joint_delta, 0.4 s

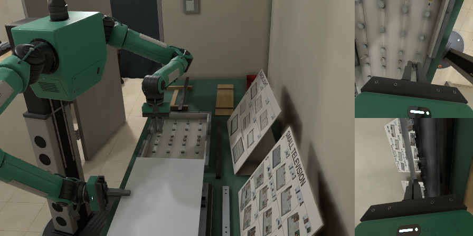R joints 55 77 -116 112 -82 -61 60, 495 -399 72, 97 25 -1, -1 1 -100, 2. L joints 61 24 -85 116 -117 95 13, 425 22 72, 1 -1 -100, -97 -24 -1, 13. Torso joints 724. Base. Camera 1009 -1196 814, -33 83 -46, 94 35 -5

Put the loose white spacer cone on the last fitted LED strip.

R499498500497497495503498 L468532473516461472497487 B500500500
